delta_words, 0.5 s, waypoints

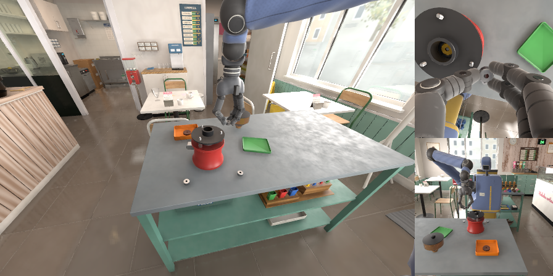R 86 275 535, 0 100 0, 92 0 39, 12, tips 0 -17 175, 15 17 177, -15 17 178. Camera 1337, 0 57 82, 100 0 0

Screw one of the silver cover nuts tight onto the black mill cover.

R left 91 down 5 away 30 ccw 26 close 12t500512495i500491497m500489496
